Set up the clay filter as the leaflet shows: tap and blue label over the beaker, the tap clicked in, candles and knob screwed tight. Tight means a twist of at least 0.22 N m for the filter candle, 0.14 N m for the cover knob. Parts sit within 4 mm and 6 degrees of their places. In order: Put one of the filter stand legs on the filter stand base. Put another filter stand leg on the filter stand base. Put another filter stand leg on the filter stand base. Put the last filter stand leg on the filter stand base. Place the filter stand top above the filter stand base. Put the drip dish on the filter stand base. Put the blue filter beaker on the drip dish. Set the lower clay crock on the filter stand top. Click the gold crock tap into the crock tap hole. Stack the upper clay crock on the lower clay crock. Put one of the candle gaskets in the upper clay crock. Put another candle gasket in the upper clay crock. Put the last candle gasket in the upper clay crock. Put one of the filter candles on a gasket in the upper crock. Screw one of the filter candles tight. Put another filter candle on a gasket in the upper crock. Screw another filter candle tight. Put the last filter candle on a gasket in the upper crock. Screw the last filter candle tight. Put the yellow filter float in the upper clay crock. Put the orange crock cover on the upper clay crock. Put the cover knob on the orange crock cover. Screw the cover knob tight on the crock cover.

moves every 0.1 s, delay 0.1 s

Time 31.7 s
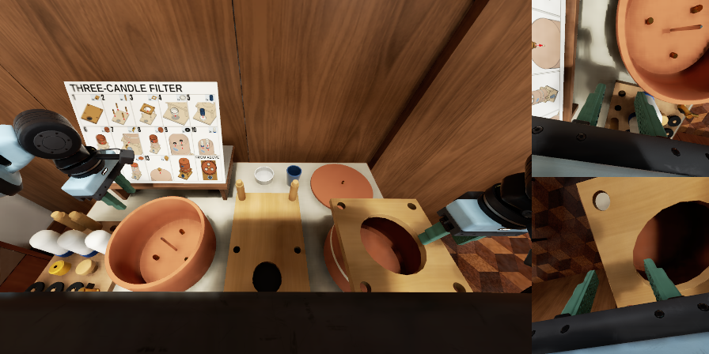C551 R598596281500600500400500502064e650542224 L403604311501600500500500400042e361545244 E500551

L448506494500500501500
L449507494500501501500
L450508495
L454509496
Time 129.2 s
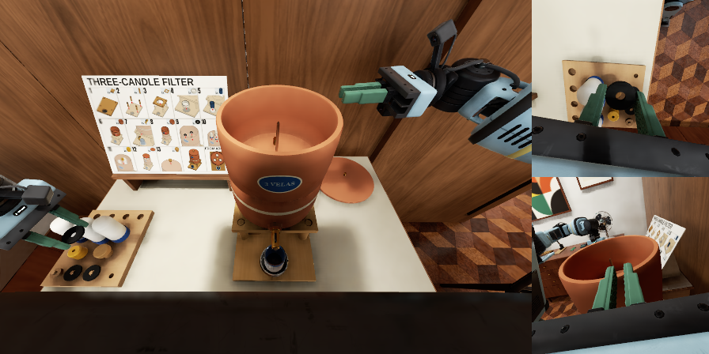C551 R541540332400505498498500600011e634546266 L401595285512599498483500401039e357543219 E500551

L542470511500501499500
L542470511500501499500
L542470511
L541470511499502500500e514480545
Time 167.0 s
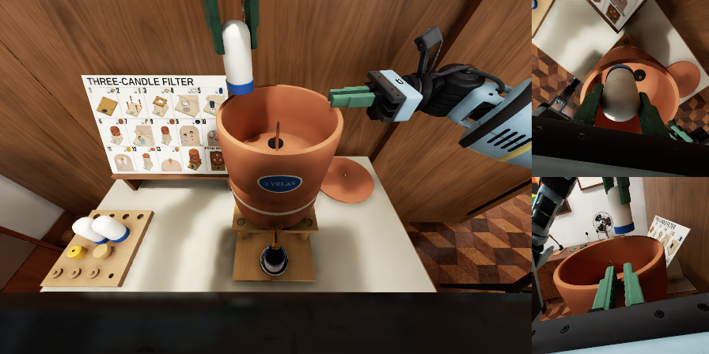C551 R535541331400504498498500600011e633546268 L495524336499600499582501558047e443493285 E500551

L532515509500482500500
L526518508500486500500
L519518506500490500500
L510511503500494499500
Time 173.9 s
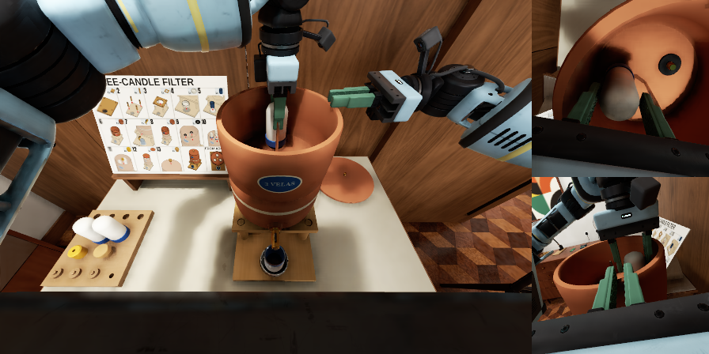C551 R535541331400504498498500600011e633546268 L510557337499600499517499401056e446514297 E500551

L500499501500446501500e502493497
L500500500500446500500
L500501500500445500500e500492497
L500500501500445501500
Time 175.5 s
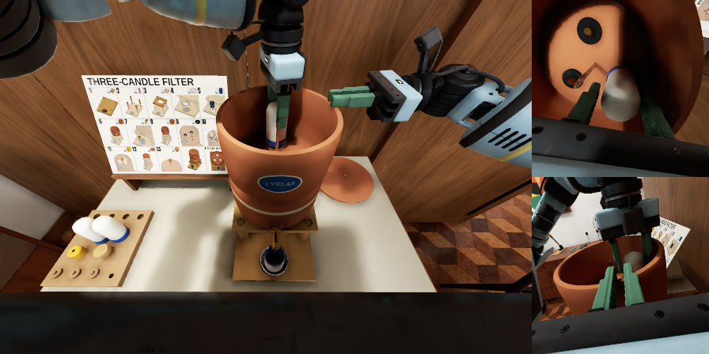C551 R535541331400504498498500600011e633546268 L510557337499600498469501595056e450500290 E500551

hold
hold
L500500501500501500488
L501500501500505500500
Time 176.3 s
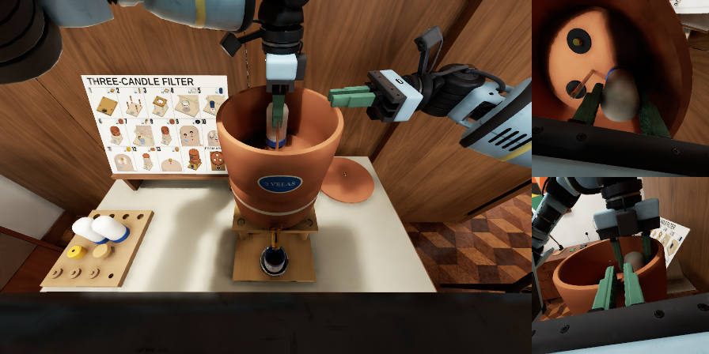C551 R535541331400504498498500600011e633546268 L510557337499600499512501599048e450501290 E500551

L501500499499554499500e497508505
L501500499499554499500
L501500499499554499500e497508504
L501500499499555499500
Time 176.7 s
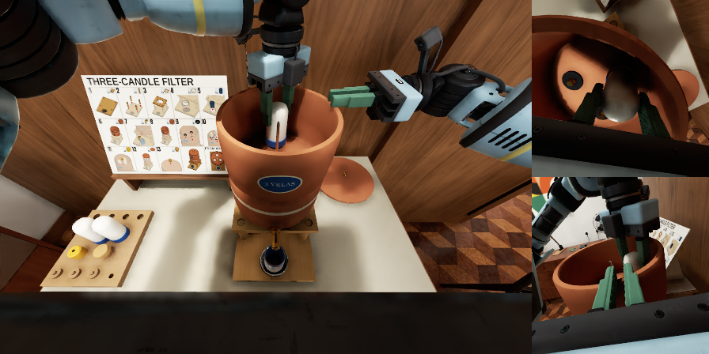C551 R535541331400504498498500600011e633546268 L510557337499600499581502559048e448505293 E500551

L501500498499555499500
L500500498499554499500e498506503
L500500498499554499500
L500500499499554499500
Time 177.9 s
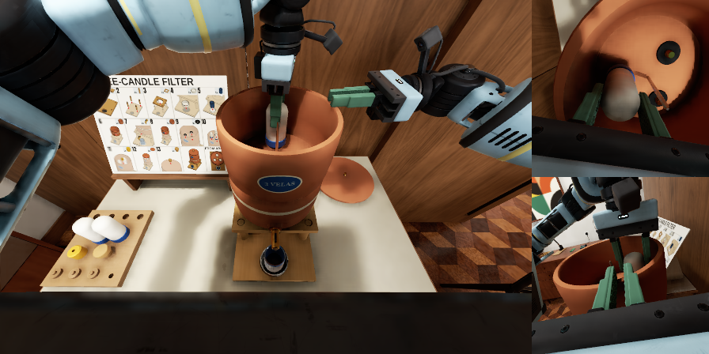C551 R535541331400504498498500600011e633546268 L510557337499600499471499404047e446515297 E500551

L500500500499554499500e500503501
L500500500499554499500
L500500500499554499500
L500500500500555500500
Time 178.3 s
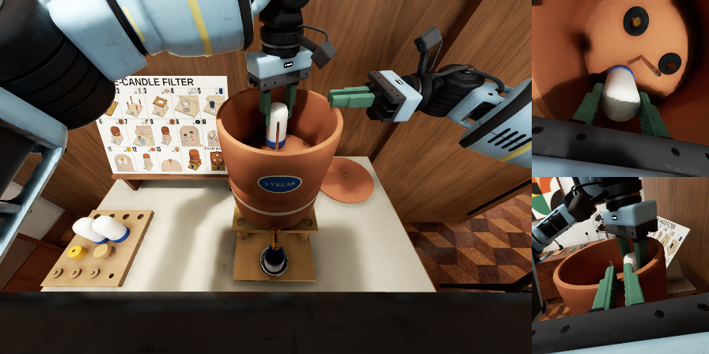C551 R535541331400504498498500600011e633546268 L510557337499600499410499457047e446517298 E500551

L500500500500555499500e500503502
L500500500499554499500
L500500500500554499500
L500500500500550499510e499503501
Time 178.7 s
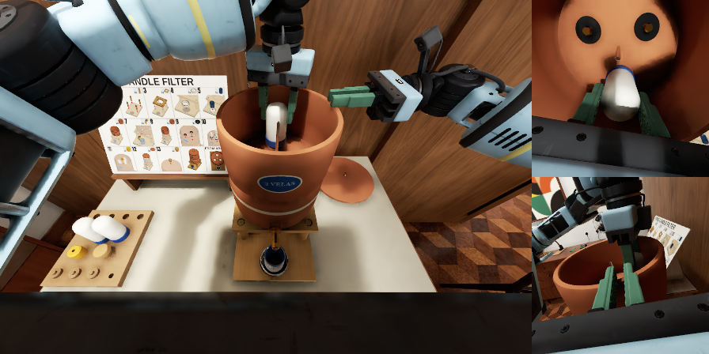C551 R535541331400504498498500600011e633546268 L510557337498600499407499538047e447519298 E500551

L500500500500531499508
L501500500499506499500
L500501501499478500500
L500500501500456501500e499495499
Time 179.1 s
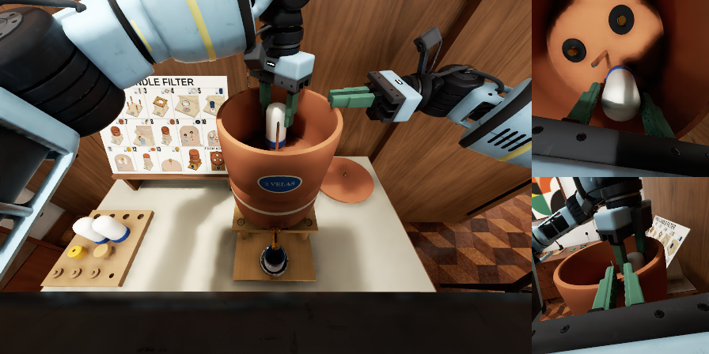C551 R535541331400504498498500600011e633546268 L510557337499600498423500564055e447520299 E500551

L500500500500447501500
L500500500501445501500
L500500500500445501500e499496499
L500500501500446500500
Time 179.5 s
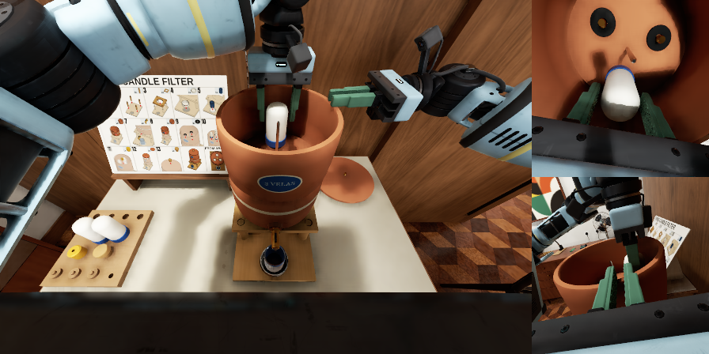C551 R535541331400504498498500600011e633546268 L510557337499600498402498479055e447518298 E500551

Re500500500 L500500501500446501500e499493498
L500502500500446501500
L501500500500445501500
L500500501500445501500e500493497
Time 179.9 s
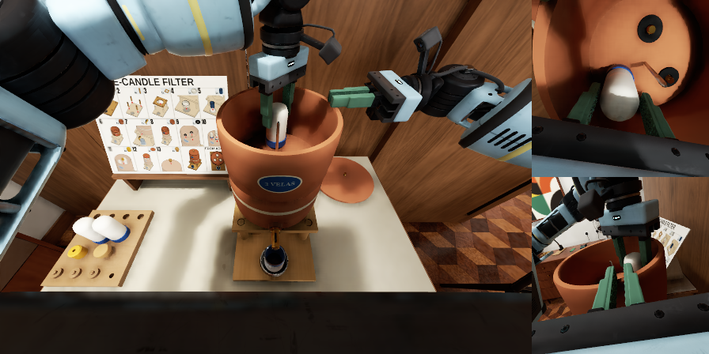C551 R535541331400504498498500600011e633546268 L510557337499600499441498419055e446517298 E500551

L500500501500446501500
L500500500500446501500
L500500500500446501500e501494498
L500500501500446501500
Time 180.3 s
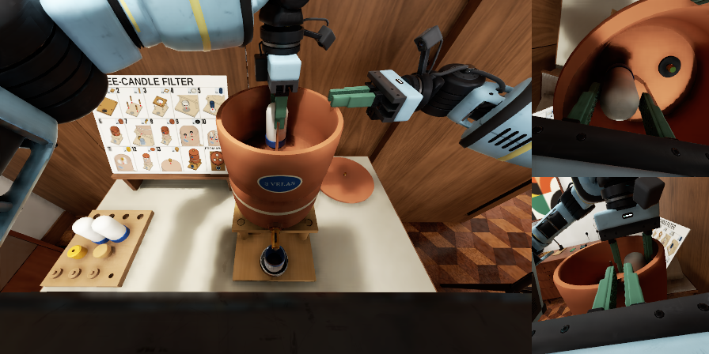C551 R535541331400504498498500600011e633546268 L510557337499600498521499402055e447514297 E500551

L500500501501445501500e500493497
L500501500500445500500
L500500500500446500500e500492497
L500500501500446501500
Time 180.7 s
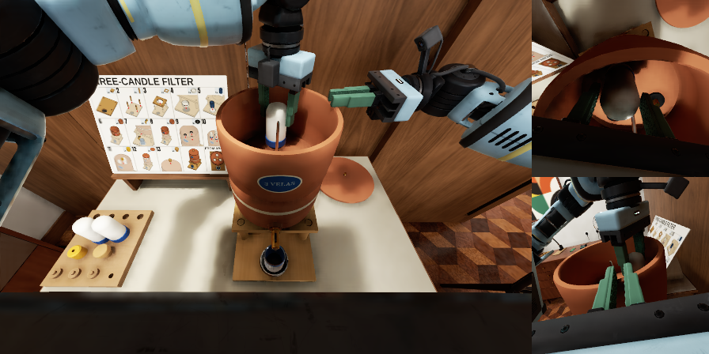C551 R535541331400504498498500600011e633546268 L510557337499600498587500450055e446511296 E500551

L500500500500446501500
L500501500500446501500e501492496
L500500501500445501500
L500500501500445501500e502491495
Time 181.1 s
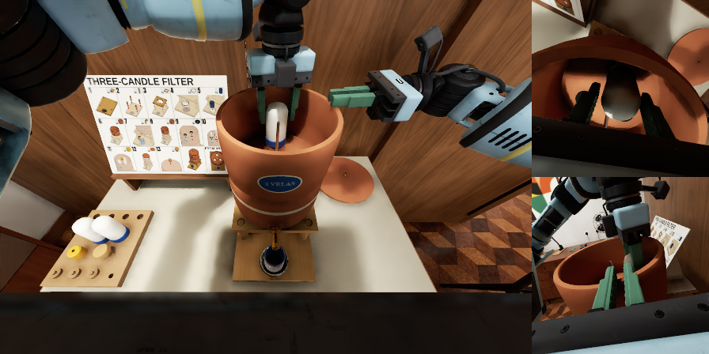C551 R535541331400504498498500600011e633546268 L510557337499600498592502540055e448507294 E500551

L500500501501446501500
L500500500501446501500
L501501500500446500500e503491495
L500500500500446500500
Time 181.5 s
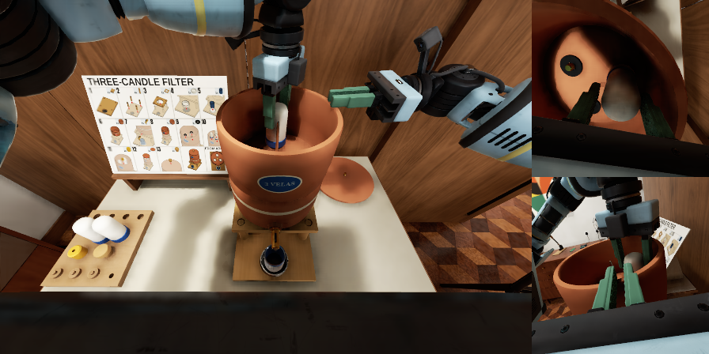C551 R535541331400504498498500600011e633546268 L510557337499600498532502595055e449503292 E500551

L500500501500445501500
L500500501500449501500e505491494
L500500501500469500500
L500500500500490500500
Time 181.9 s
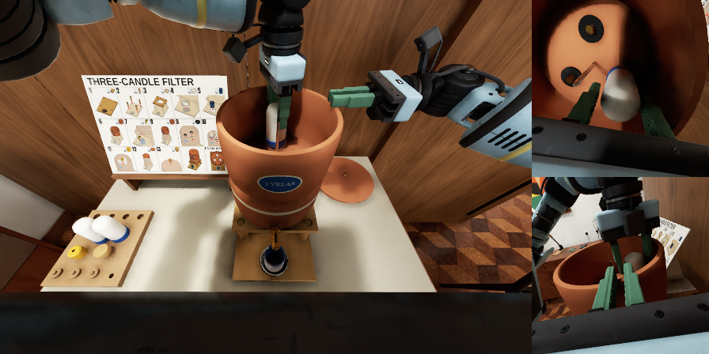C551 R535541331400504498498500600011e633546268 L510557337499600498467501594055e450501290 E500551

hold
hold
L501500500500500500488
L501500500500504500500
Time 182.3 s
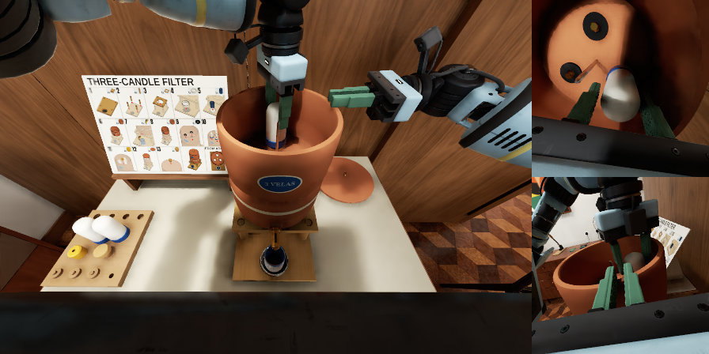C551 R535541331400504498498500600011e633546268 L510557337499600498463501593055e450500290 E500551

L501500500500524500500
L501500500500545499500
L501500499500553499500e495508505
L501500499500555499500
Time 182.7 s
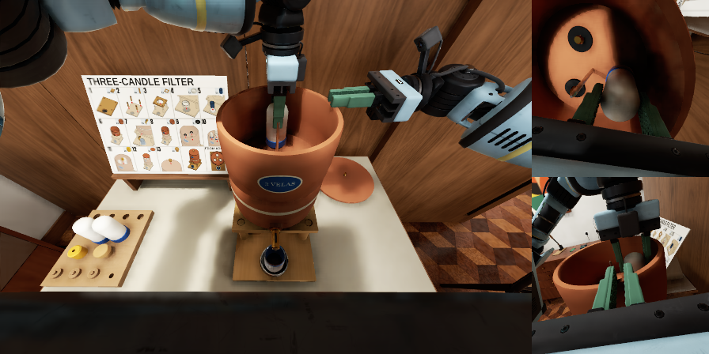C551 R535541331400504498498500600011e633546268 L510557337499600499508501600048e449502291 E500551

L501500499499555499500e497508504
L501500499499555499500
L501500499499555499500
L501500499499556499500e498506503
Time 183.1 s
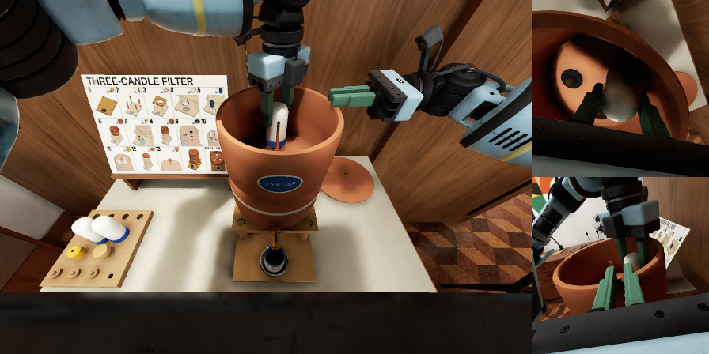C551 R535541331400504498498500600011e633546268 L510557337499600499579502562048e448505293 E500551

L501500499499556499500
L501500499499555499500
L500500499499555499500
L500500499499555499500e498507503
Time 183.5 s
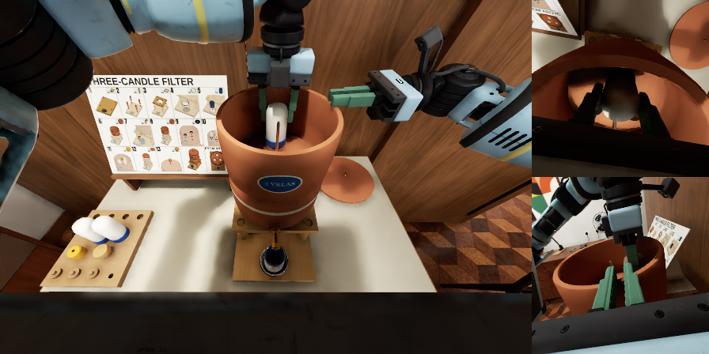C551 R535541331400504498498500600011e633546268 L510557337498600499598501483048e447509294 E500551

L500500499499555499500
L500500499499555499500e498506502
L500500499499555498500
L500500499499555498500
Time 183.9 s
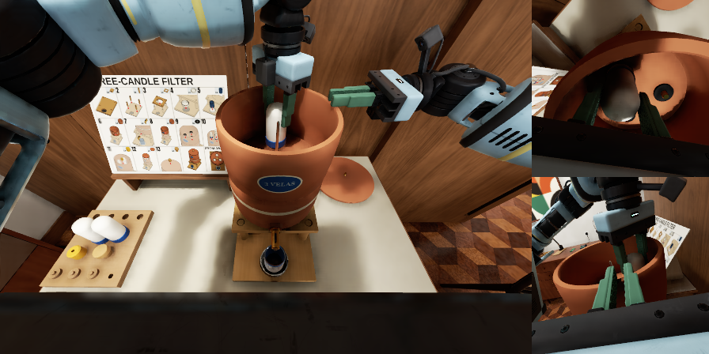C551 R535540331400504498498500600011e633546268 L510557337498600499553500415048e447512296 E500551

L500500499499555499500e498506502
L500500499499555499500
L500500499499555499500e499506502
L500500499499555499500
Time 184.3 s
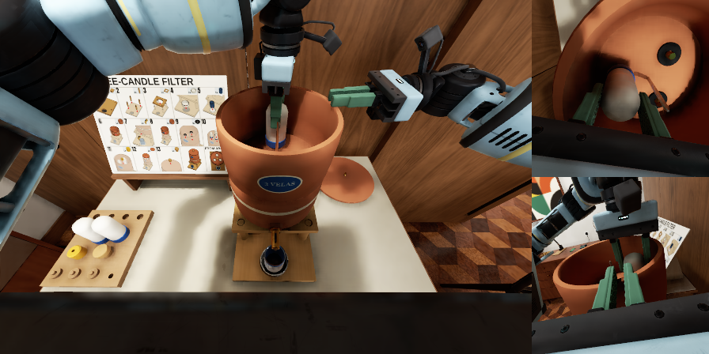C551 R535541331400504498498500600011e633546268 L510557337499600499463499407048e446516297 E500551

L500500499499555500500e500505501
L500500500499555500500
L500500500499555500500e502504501
L500500500499554499500
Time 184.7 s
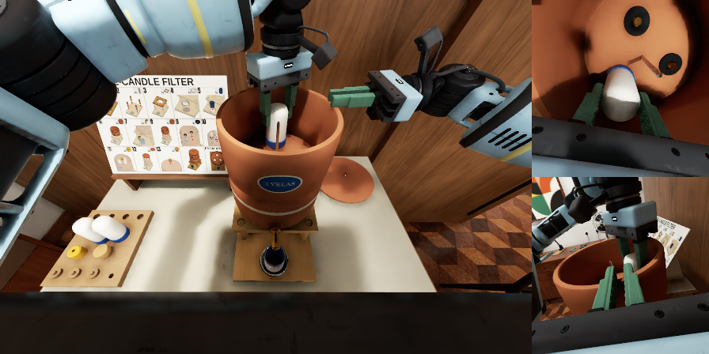C551 R535541331400504498498500600011e633546268 L510558337499600499406499466048e446518298 E500551

L500500500499554499500
L500500500500555499500e499502501
L500500500500555499500
L501500500500550499510
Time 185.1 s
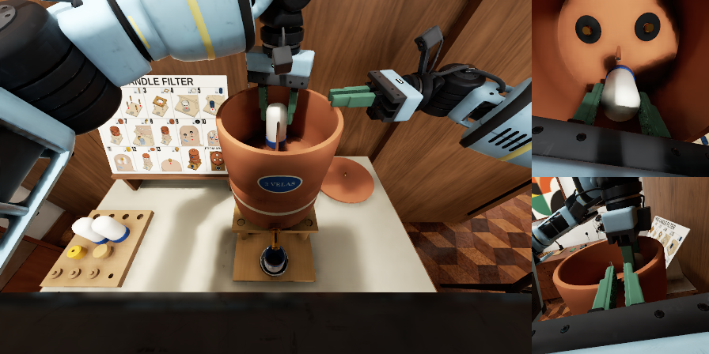C551 R535541331400504498498500600011e633546268 L510557337498600499407499537048e446519298 E500551

L501500500499531499507
L500500500499507499500
L500500500500479500500e499495499
L500500500500459501500
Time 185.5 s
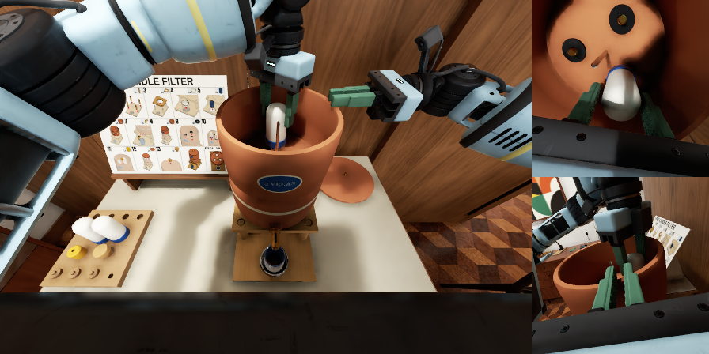C551 R535541331400504498498500600011e633546268 L510557336499600498423500564055e447521299 E500551

L500500501500451501500
L500501501500449500500
L500501501500449500500e498496500
L500500500500449501500
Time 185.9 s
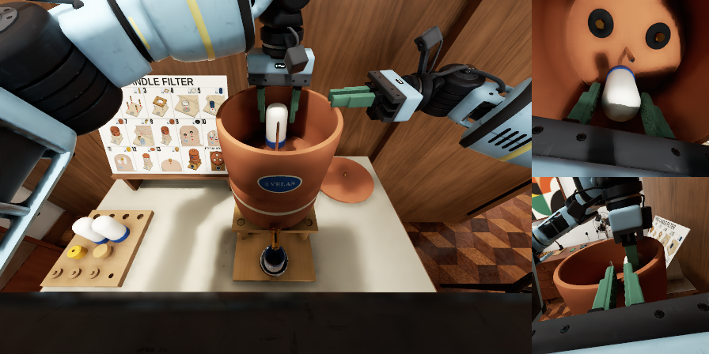C551 R535541331400504498498500600011e633546268 L510558337499600498401499485055e446519298 E500551

L500499500500449501500e500494499
L500501500500449501500
Re500499501 L500500501500449501500e500494498
L500501500500449501500
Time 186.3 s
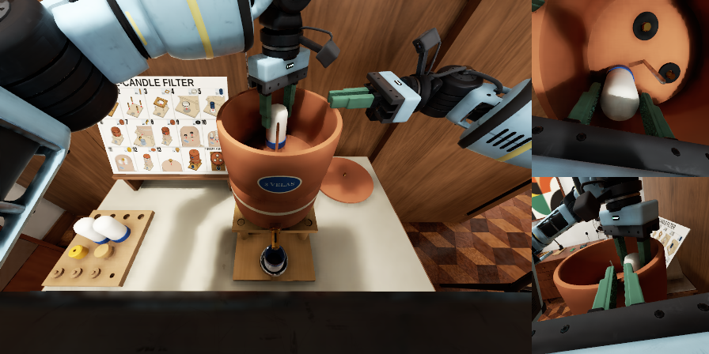C551 R535541331400504498498500600011e633546268 L510558337499600498433498426055e446518298 E500551

L500499500500449501500
L500500501500450501500e501494498
L500501501500450501500
L501500500500449500500e499492497
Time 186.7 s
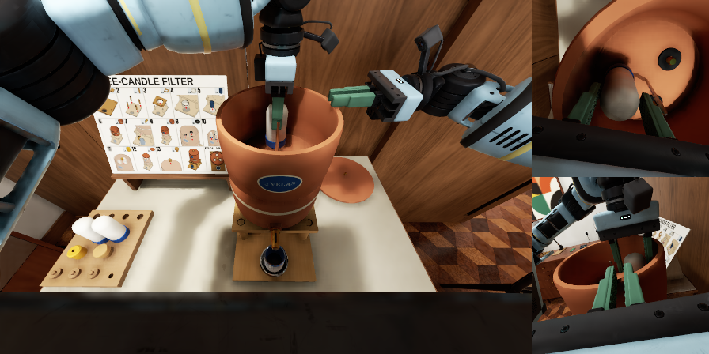C551 R535541331400504498498500600011e633545268 L510557337499600498514499401055e446514297 E500551

L500501500500449500500
L500500501500449501500
L500500501500449501500e502493497
L500500500500449501500
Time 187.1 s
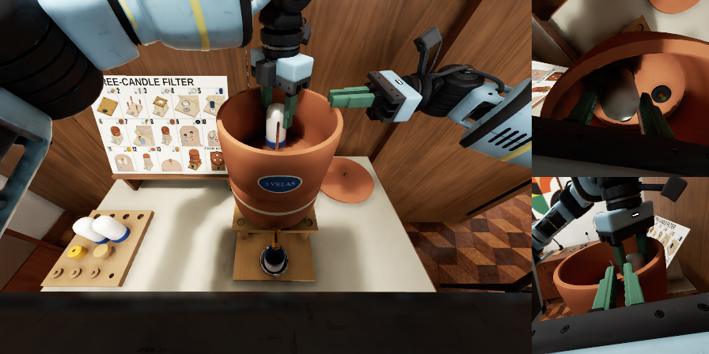C551 R535541331400504498498500600011e633545268 L510558337499600499580500440055e447511295 E500551

L500500500500450501500
L500500501500450501500e501494497
L500500501500449500500
L500500500501453500486e501491497
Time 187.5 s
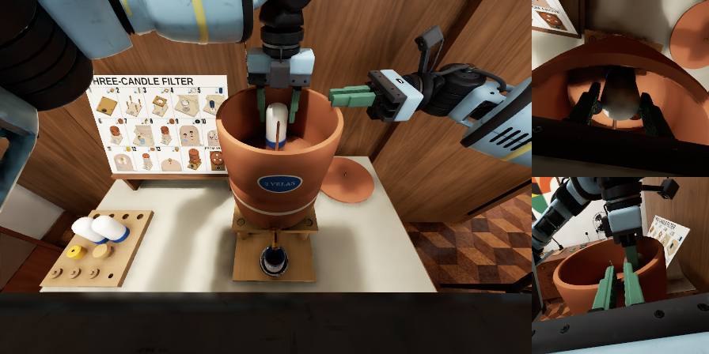C551 R535541331400504498498500600011e633545268 L510557337499600498600501503055e447510295 E500551

L500501500500471501500
L500500501500494500500
L500500501500520500500
L500500501500540500500
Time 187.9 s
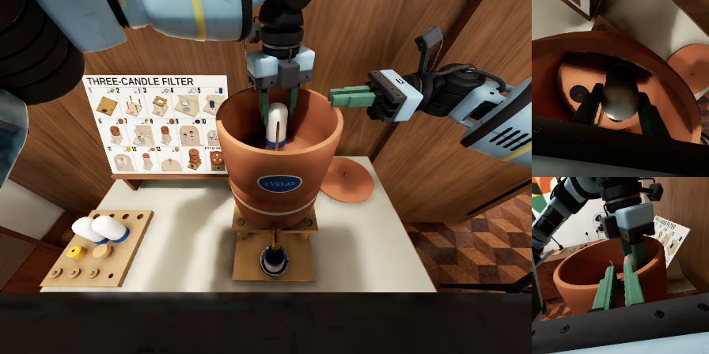C551 R535541331400504498498500600011e633545268 L510557336499600499595501532048e447507294 E500551

L500500500499549499500e499506503
L500500501499550499504
L500500501499550499500
L501500500499550499500e499506502
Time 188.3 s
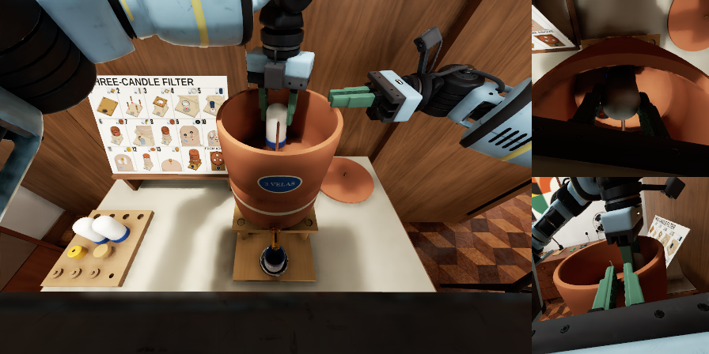C551 R535541331400504498498500600011e633545268 L510558337498600499588501452048e447512296 E500551

Re500504500 L501500500499550498500
L501500500499550498500
L501500500499550498500e499507503
L502500500499550499500
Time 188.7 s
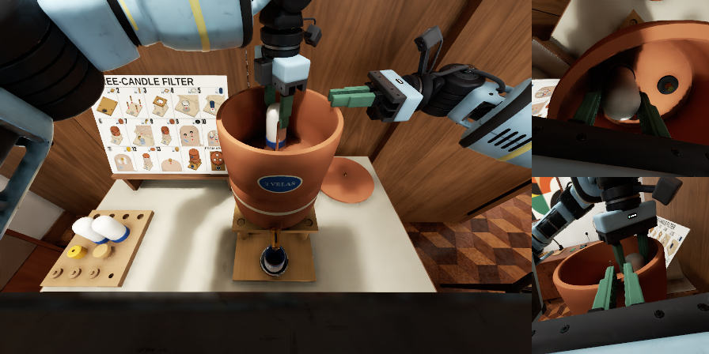C551 R535541331400504498498500600011e633546268 L510558337498600499539500408048e446513296 E500551

L502500500499550499500e500504501
L502500499499550499500
L502500499498550499500
L502500499498551499500
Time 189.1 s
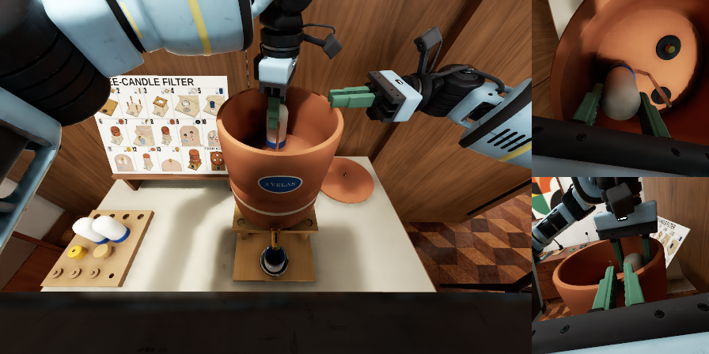C551 R535541331400504498498500600011e633546268 L510558337498600500464499407048e446516297 E500551

L501500499498551499500e501504501
L501500498499550499500
L501500498499550499500
L501500498499547499500e501503502
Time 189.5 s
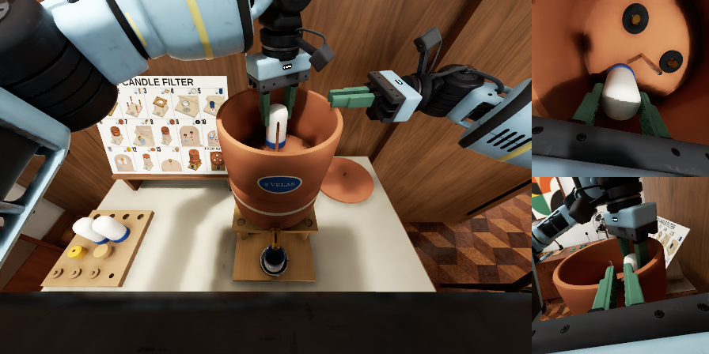C551 R535541331400504498498500600011e633546268 L510558337499600499406499466048e446519298 E500551

L500500499499532500500
L500500499500515500490
L500500500500506500504
L500500500
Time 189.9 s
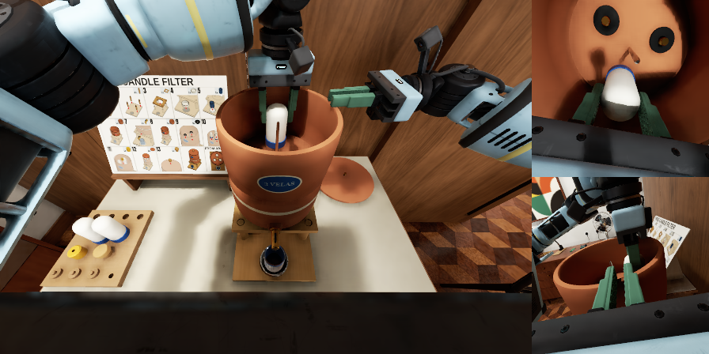C551 R535541331400504498498500600011e633546268 L510558337499600499400499494048e446519298 E500551

hold
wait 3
L500500500500501500510
hold
hold
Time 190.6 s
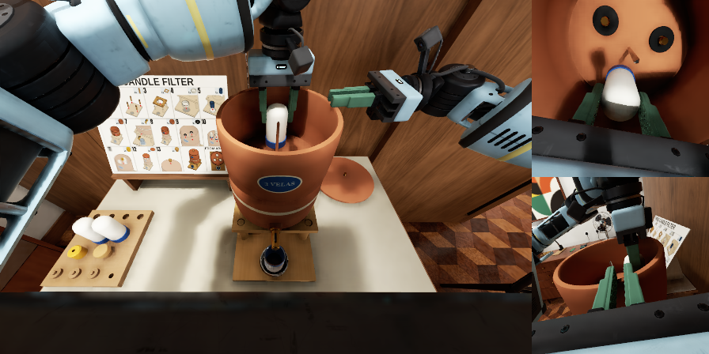C551 R535541331400504498498500600011e633546268 L510558337499600499400499495048e446519298 E500551

hold
L500495500
L500486500
L498475500500499500505
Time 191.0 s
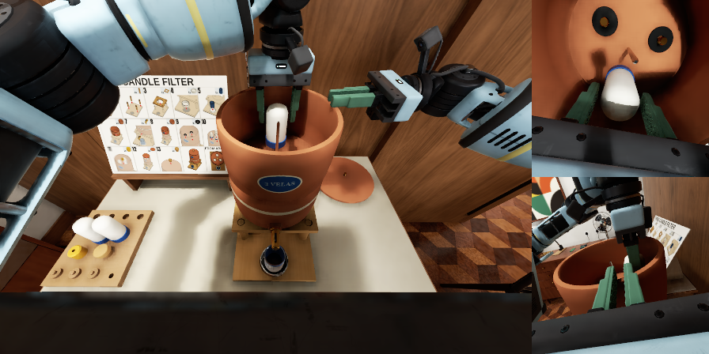C551 R535541331400504498498500600011e633546268 L510557336499600499400499496058e446519298 E500551

L495468499500498500500
L486468497500495500500e494477493
L475474494500490500500e477476491
L465482491500485500500e465483493
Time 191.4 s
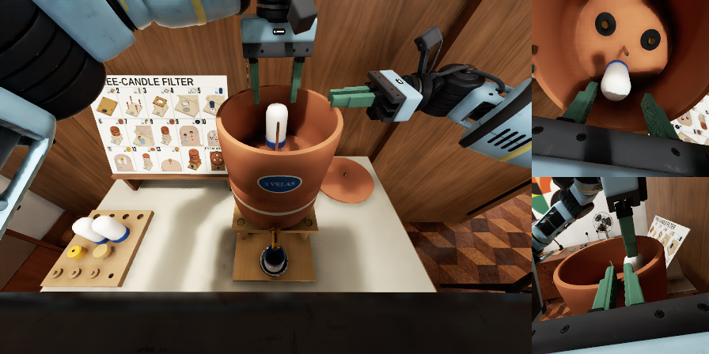C551 R535541331400504498498500600011e633546268 L505543335499600499401499490063e442509295 E500551

L459491489499483500500e457492494
L456496489499482500500e454497493
L456499488499482500500e455499491
L456501488500482500500e456501489
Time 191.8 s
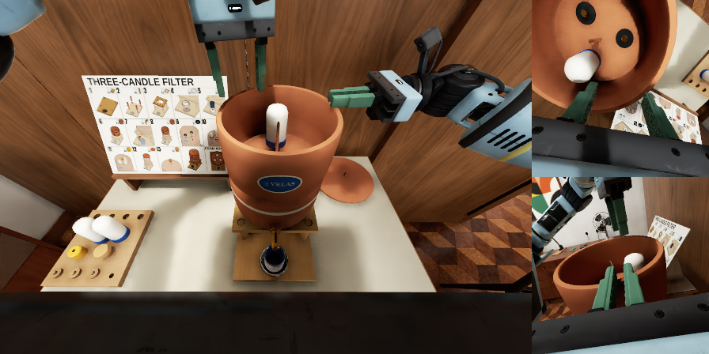C551 R535541331400504498498500600011e633546268 L490539331500600499405500468063e428507293 E500551

L456503488500482500500e456502486
L457508489499482500500e458505485
L457516489499483501500e459509484
L458524489499483501500e460513483
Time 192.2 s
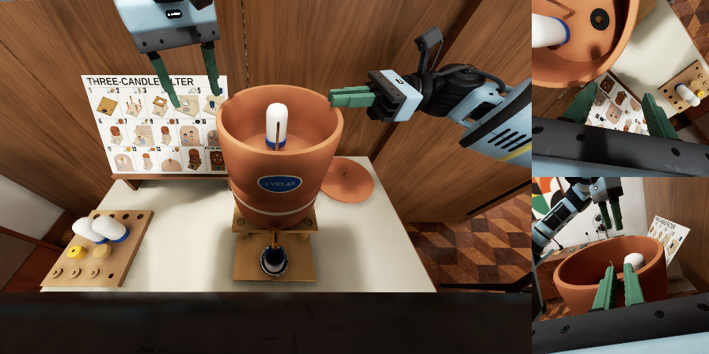C551 R535541331400504498498500600011e633546268 L470541326501600499418500443063e408508287 E500551

L459528489500483500500e461517482
L459530489500483500500e461519479
L458530490500483500500e464518477
L459531490499484500500e466519475
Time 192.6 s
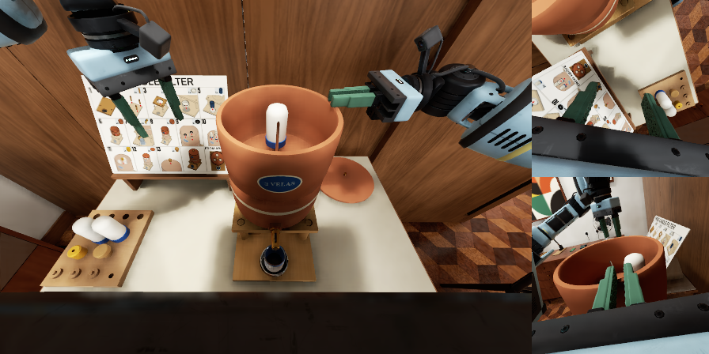C551 R535541331400504498498500600011e633546268 L449554320500600500439500421063e386517276 E500551

L459530489499484500500e469520474
L459530489500483500500e471520472
L459530489500483501500e474518471
L458531489500483501500e476518469
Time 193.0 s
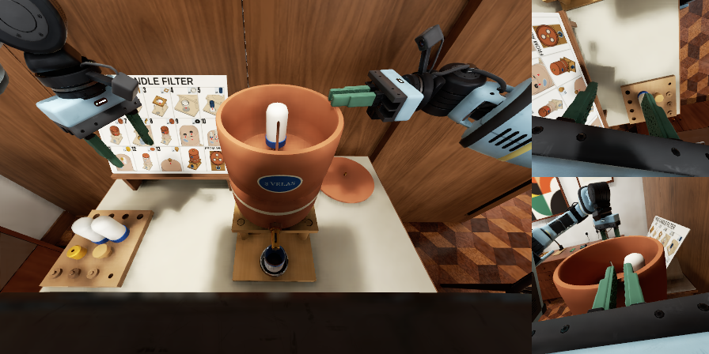C551 R535541331400504498498500600011e633546268 L433566316501600500458500409063e375523266 E500551

L458531489500483500500
L459530489500483500500
L459530490500483500500
L459531490500483500500
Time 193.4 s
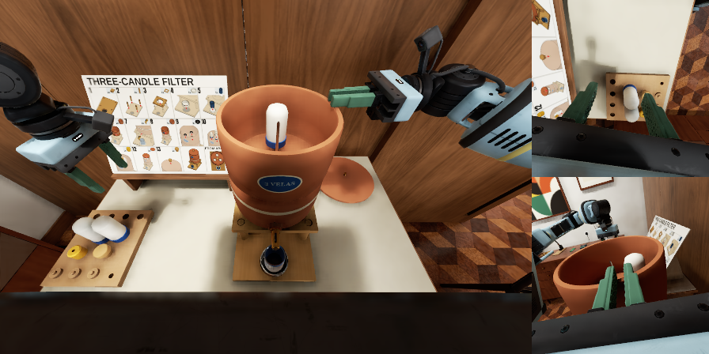C551 R535541331400504498498500600011e633546268 L412582310501600500486500401063e363534248 E500551

L458531490500484501500
L458530489500484501500
L459530489500483500500
L460530490500483500500
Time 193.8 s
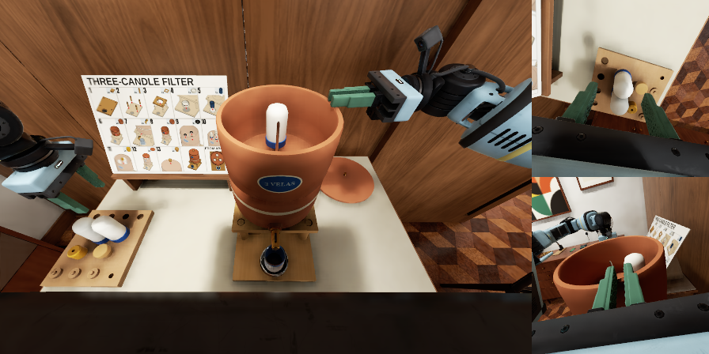C551 R535541331400504498498500600011e633546268 L394595305500600500512500401063e359541235 E500551

L461530490500484501500
L467528491500486501500
L476524494500490500500
L486516497500495500500
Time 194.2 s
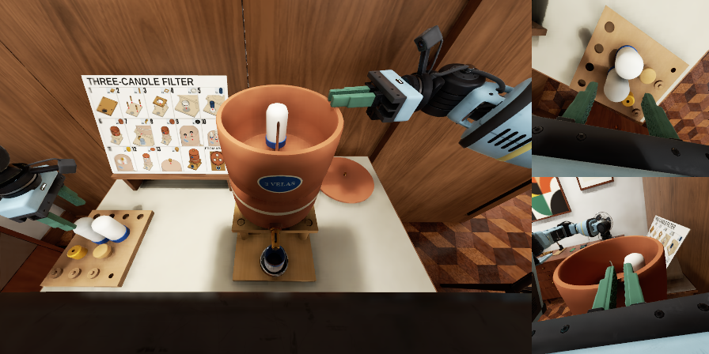C551 R535541331400504498498500600011e633546268 L379607301500600500532500405063e358543228 E500551

L494507499500498501500
hold
hold
hold
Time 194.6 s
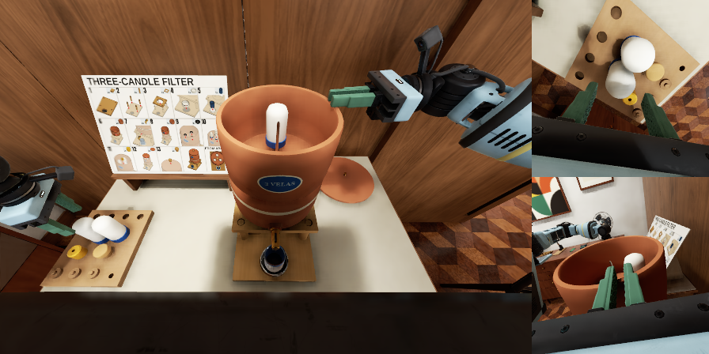C551 R535541331400504498498500600011e633546268 L375611300500600500537500407063e358544226 E500551

hold
hold
L501500501
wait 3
L500508500
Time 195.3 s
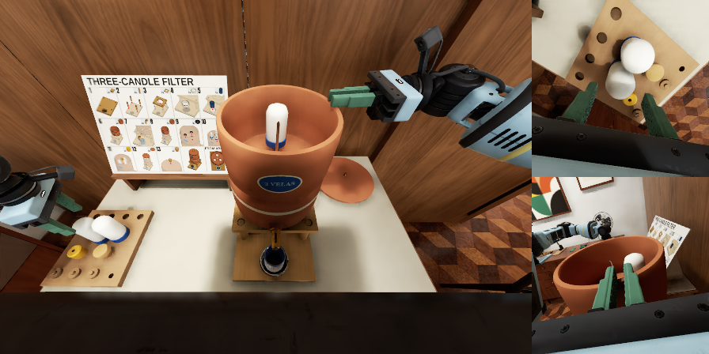C551 R535541331400504498498500600011e633546268 L376611300500600500537500407063e358544227 E500551

L500516501
L500522501
L500523500
L499519500
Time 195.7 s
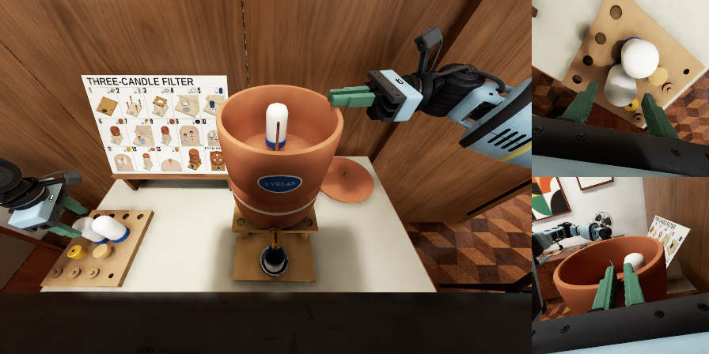C551 R535541331400504498498500600011e633546268 L376617301500600500537500407063e358544228 E500551

L500513500
L501507501
L500503500
hold
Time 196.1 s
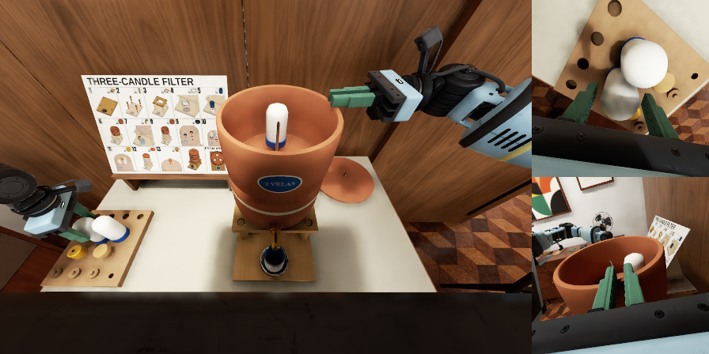C551 R535541331400504498498500600011e633546268 L376623300500600500537500407063e358545229 E500551

L500500500500500499473
hold
hold
hold
